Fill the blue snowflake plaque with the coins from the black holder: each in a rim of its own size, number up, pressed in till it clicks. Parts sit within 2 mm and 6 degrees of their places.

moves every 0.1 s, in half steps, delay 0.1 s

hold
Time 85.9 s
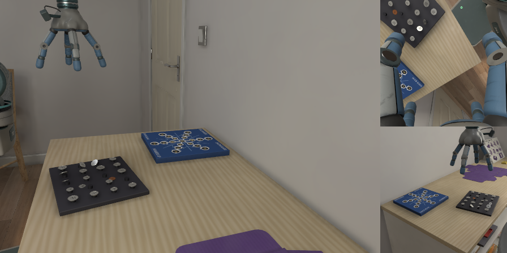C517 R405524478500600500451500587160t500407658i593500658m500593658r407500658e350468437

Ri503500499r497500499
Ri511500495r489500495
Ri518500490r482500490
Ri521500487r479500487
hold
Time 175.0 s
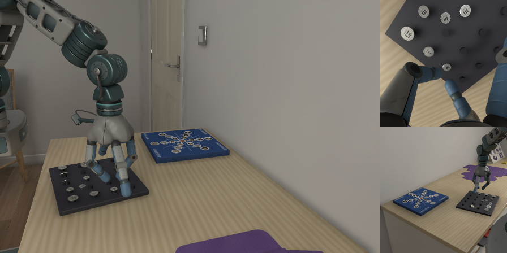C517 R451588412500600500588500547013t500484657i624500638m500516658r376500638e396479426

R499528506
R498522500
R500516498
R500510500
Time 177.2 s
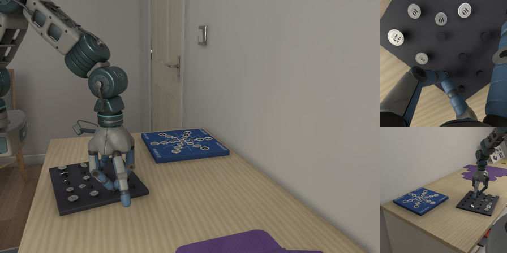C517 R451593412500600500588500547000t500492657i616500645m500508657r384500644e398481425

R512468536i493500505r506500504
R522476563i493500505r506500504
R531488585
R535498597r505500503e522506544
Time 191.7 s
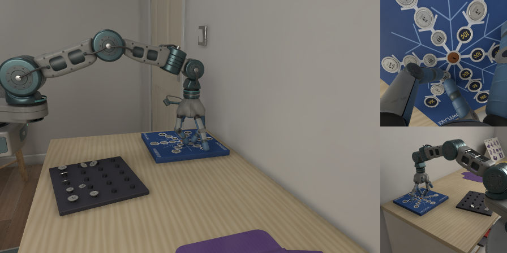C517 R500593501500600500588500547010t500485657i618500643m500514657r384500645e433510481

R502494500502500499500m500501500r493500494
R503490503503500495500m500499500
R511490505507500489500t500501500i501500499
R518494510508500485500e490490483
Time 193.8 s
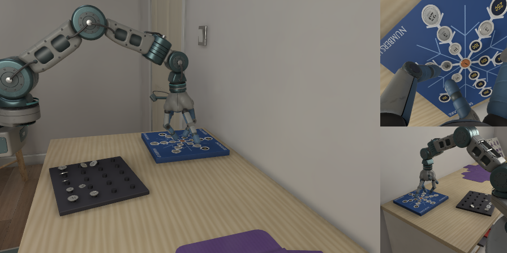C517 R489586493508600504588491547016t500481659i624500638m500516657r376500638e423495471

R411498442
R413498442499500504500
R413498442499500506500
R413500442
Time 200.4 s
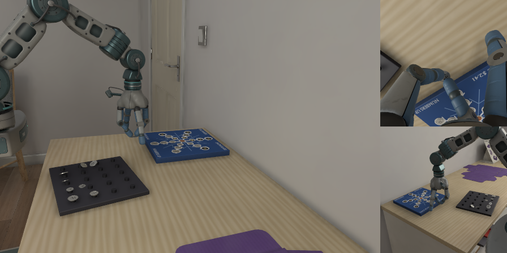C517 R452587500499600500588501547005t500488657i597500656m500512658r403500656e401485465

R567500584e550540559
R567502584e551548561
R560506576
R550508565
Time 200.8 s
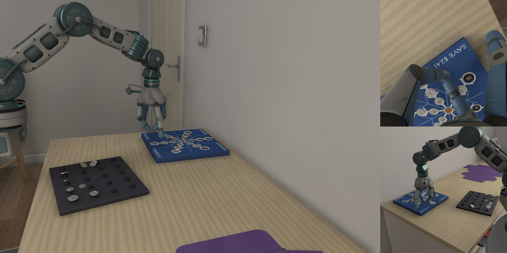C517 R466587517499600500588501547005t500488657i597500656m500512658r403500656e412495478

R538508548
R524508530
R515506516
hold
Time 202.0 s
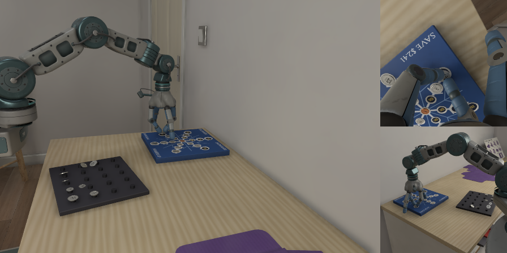C517 R472592525500600500588500547005t500488657i597500656m500512658r403500656e417501486

R500508500
hold
hold
Rt500507496i502500499m500489494r497500499
Rt500503498i513500493m500495497r487500493
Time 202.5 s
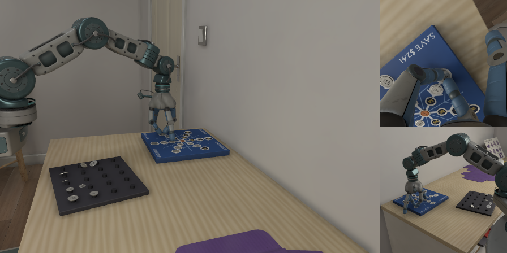C517 R472593525500600500588500547005t500488657i598500656m500512658r402500656e418502486

Rt500498500i515500491m500501499r479500487
Rt500496500i523500484m500504500
Rt500495500i517500487m500505500r487500491
Rt500495501r492500493
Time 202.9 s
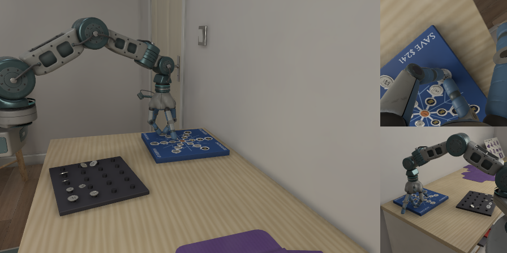C517 R472593525500600500588500547010t500485657i618500643m500514657r383500644e418502486

R500498500500500498500i506500495m500503501r494500494
R502492500503500495500t500500501
R507488504504500491500t500501500
R515490508508500485500m500499500
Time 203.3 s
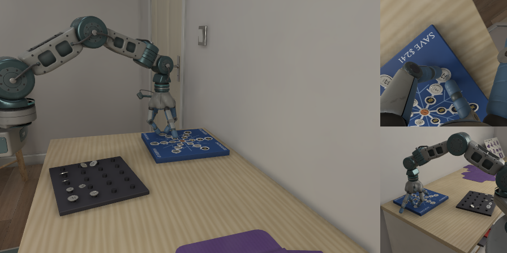C517 R473592526504600502588496547015t500483658i624500638m500517658r377500639e416500485

R515500508507500487500r499500499
R508508502
R500516500
R494522499
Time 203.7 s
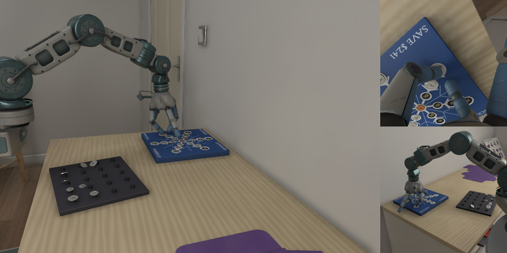C517 R474593527509599505588490547012t500485657i624500638m500516658r376500638e415500484

R495524497
R498522500
Rt500495503
Rt500493504
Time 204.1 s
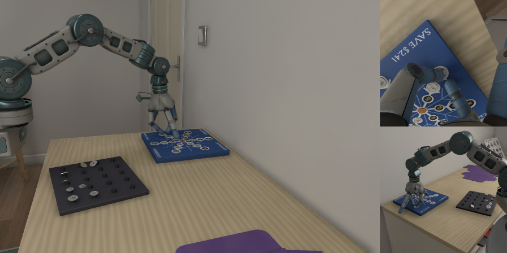C517 R474594526509599505588490547008t500489655i624500638m500516658r376500638e415500484

Rt500492505
R501510502t500491505
R501494502t500490505
R496480491t500490505
R490462471e484480472
R485460441500500502500t500501500
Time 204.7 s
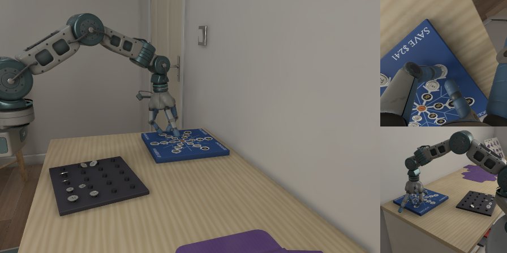C517 R474592526509599505588490547017t500480659i624500638m500516658r376500638e414498483

R478478411t500505498
R471494395499500504500t500505497
R469496388
R471498388497500503500
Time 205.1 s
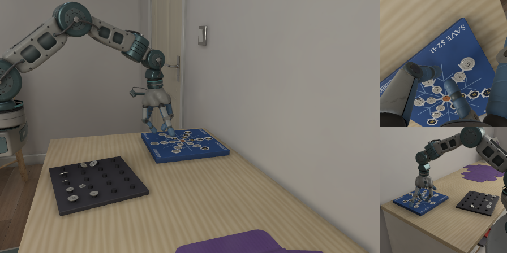C517 R468586506508600504588491547014t500483658i624500638m500516658r376500638e407490466

R471500388t500501500
R470500390499500504500
R469498388499500504500e465486432
R471498388497500503500
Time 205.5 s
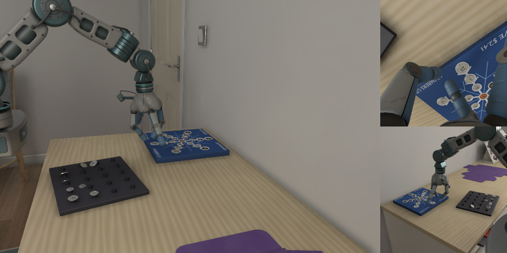C517 R463586485507600503588493547013t500484658i624500638m500516658r376500638e402486456

R471498388
R472500391499500504500
R471500388
R471498388497502503500
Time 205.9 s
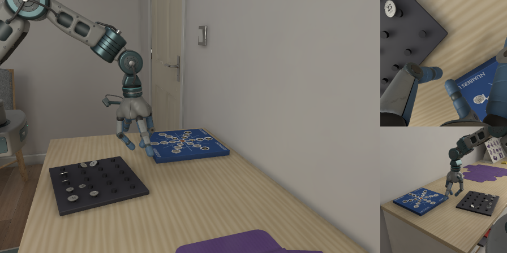C517 R456586461505600503588494547013t500484658i624500638m500516658r376500638e394483443

R471498388
R470500390497500503500
R471498388
R470498390499500504500
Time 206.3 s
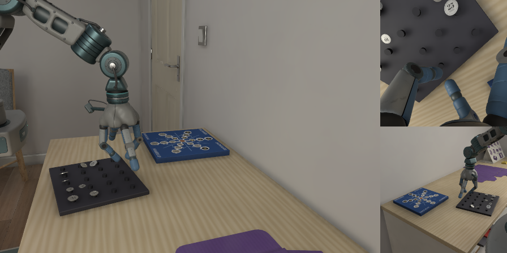C517 R449586434503600501588497547013t500484658i624500638m500516658r376500638e387480429

R471498388
R473500397e478508454
R477500414497500503500e482510465
R482500436
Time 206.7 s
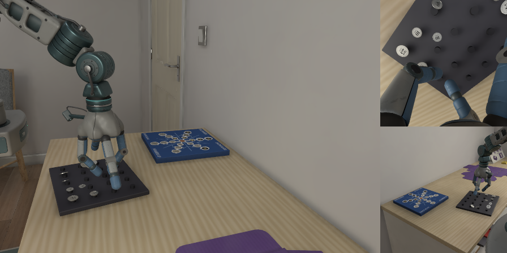C517 R444585414502600501588498547013t500484658i624500638m500516658r376500638e383481421

R491500459
R494500474
R496498489
hold
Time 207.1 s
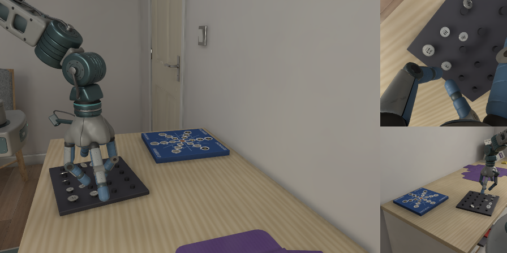C517 R441585403500600500588500547013t500484658i624500638m500516658r376500638e381482417

hold
hold
R497512512
R495526519
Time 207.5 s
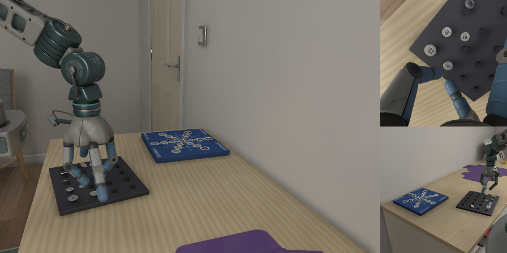C517 R441585403500600500588500547013t500484658i624500638m500516658r376500638e381482417

R496530518
R499528506
R498522500500502500500
R498516500
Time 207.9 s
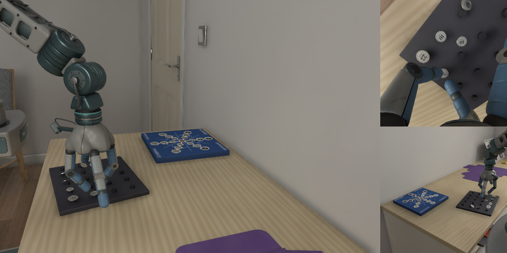C517 R440591406500600500588500547013t500484658i624500638m500516658r376500638e383483418

R500510500
R500506500
hold
R500500500
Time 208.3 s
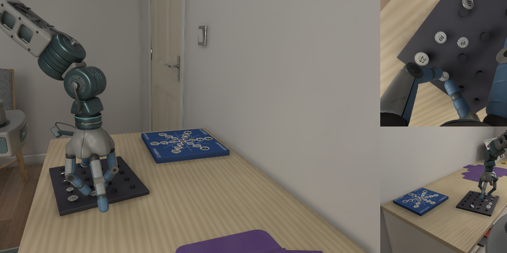C517 R440593406500600500588500547013t500484658i624500638m500516658r376500638e384484418

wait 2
Rt500505500m500495500
hold
Rt500505500m500495500
Rt500506500m500495500
Rt500505500m500495500
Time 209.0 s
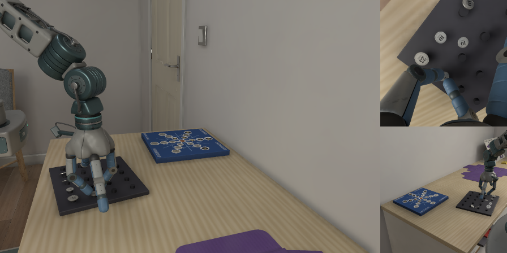C517 R440593406500600500588500547003t500489658i624500638m500511658r376500638e384484418

Rt500501499m500498499
Rt500503497i499500501m500494496r501500501
Rt500506495i496500504m500489493r504500504
Rt500509495i493500506m500487492r507500506
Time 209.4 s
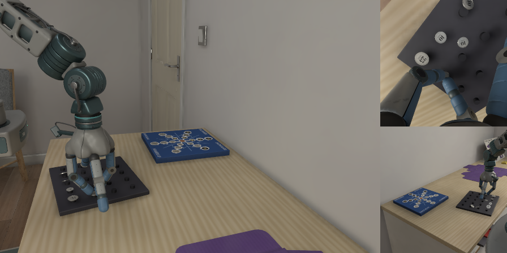C517 R440593406500600500588500547002t500490658i624500638m500511658r376500638e384484418

Ri493500506r507500506
Ri493500506r507500506
Ri493500505r507500505
Ri493500505r507500505
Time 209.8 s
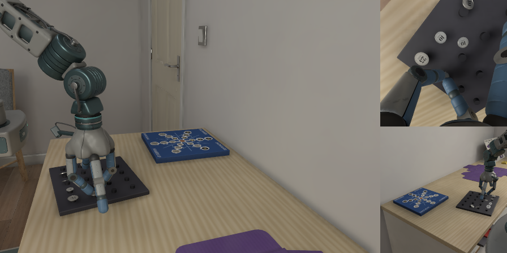C517 R440593406500600500588500547001t500490657i616500645m500511658r384500645e384484418

Ri493500505r507500505
Ri493500505r507500505
R500492500i493500505r506500504
R500478500i496500502r502500501
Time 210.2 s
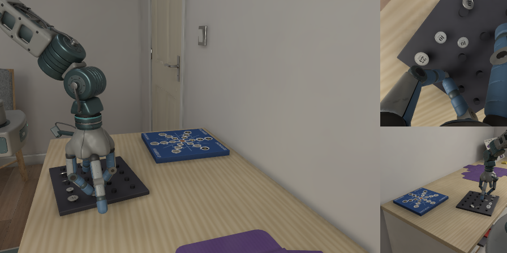C517 R440593406500600500588500547001t500491657i608500651m500511658r392500651e384484418

R505470514i500500499r499500499
R516470535i504500498r500500499
R529476560r503500501
R538488581r505500503
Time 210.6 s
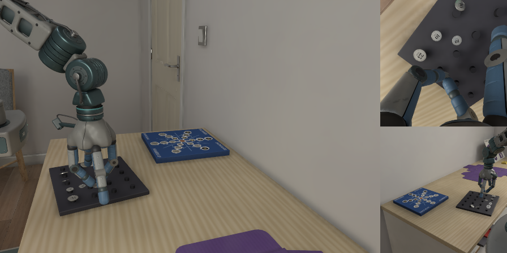C517 R442588409500600500588500547001t500491657i607500652m500511658r393500651e383482420

R543498595r507500504
R546500599
R546500599
R544500599e538516546
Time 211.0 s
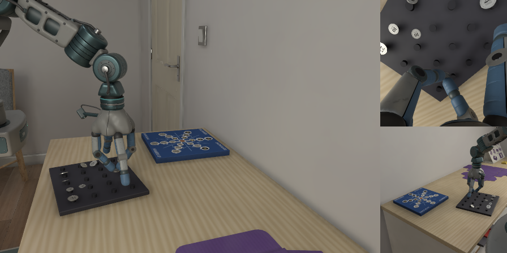C517 R451586428500600500588500547001t500491657i609500650m500511658r399500655e390482429

R546500599e538522546
R547500597
R547502597
R547500597
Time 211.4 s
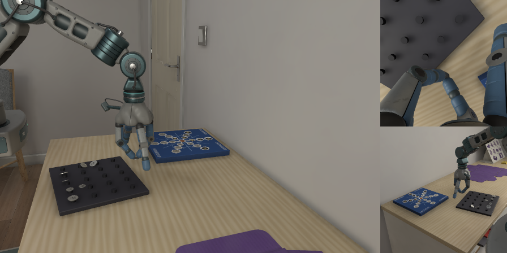C517 R462586452500600500588500547001t500491657i609500650m500511658r401500655e401487442

R544500599
R545500597
R547500597
R547500597
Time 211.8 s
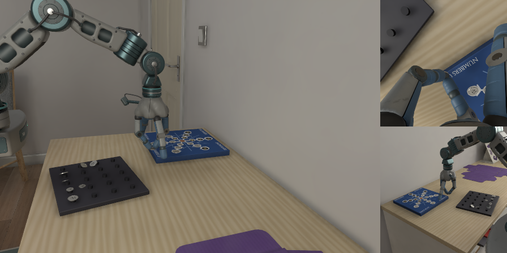C517 R471587473500600500588500547001t500491657i609500650m500511658r401500655e411492454

R544500599
R544500599
R545500597
R547502597e541544571
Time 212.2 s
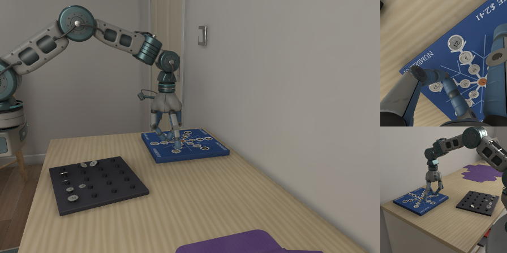C517 R481586494499600500588501547001t500491657i609500650m500511658r401500655e420499469

R546502599e538552573
R544502599
R540504590
R535508576
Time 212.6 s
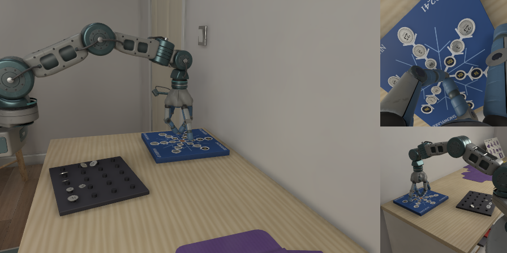C517 R490587512499600500588501547001t500491657i609500650m500511658r401500655e427507481

R528510556
R518510537
R509506521
R504502509
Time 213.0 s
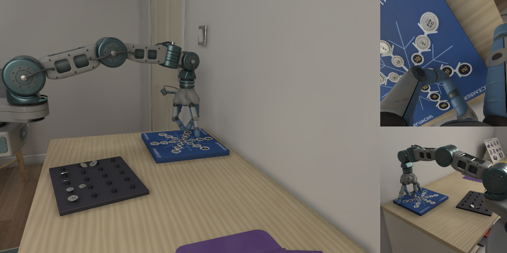C517 R496589525499600500588501547001t500491657i609500650m500511658r401500655e431516493

hold
hold
hold
R500510498
R500518498
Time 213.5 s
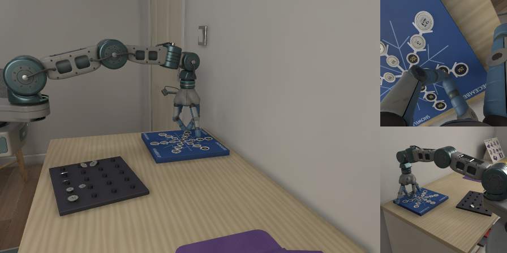C517 R496589526500600500588500547001t500491657i609500650m500511658r401500655e431517495

R499520498
R498514500
R500510500
R500506500
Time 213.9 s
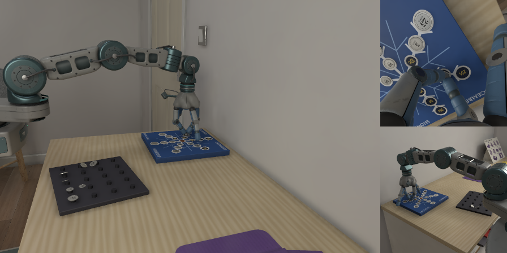C517 R496593526500600500588500547001t500491657i609500650m500511658r401500655e432519494

R500504500
R500502500
hold
hold
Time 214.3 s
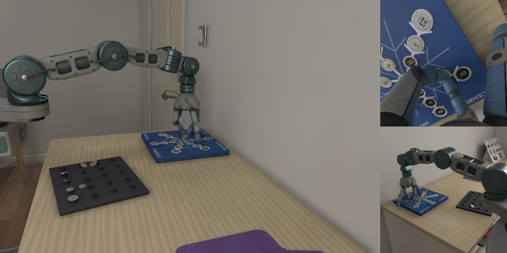C517 R496593526500600500588500547001t500490657i609500650m500511658r401500655e432519494

Rt500507496i502500499m500488494r498500499
Rt500502498i506500496m500495497r488500493
Rt500496499i513500490m500502499r485500491
Rt500494500m500505500r480500486
Rt500494500i509500493m500506500r483500487
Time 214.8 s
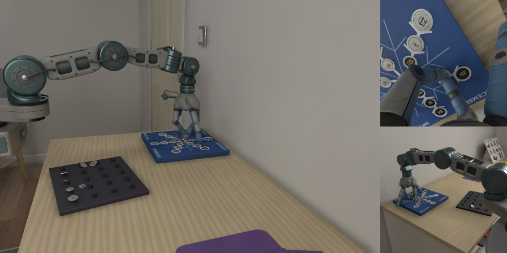C517 R496593526500600500588500547003t500489657i617500645m500511657r390500649e432519494

Rt500496501i505500495m500507501
R502496500500500498500
R502492500501500494500m500502500r498500498
R507488504504500491500m500499500
